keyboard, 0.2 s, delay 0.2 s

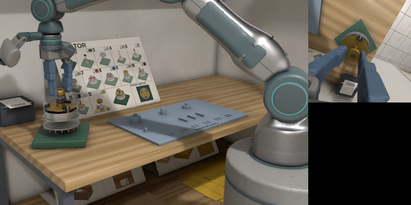R -302 299 1121, 1 100 -1, -69 0 -72, 34. Base. Camera 460, 0 28 96, 100 -1 0

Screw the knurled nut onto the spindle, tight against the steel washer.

> w7 e26 x10
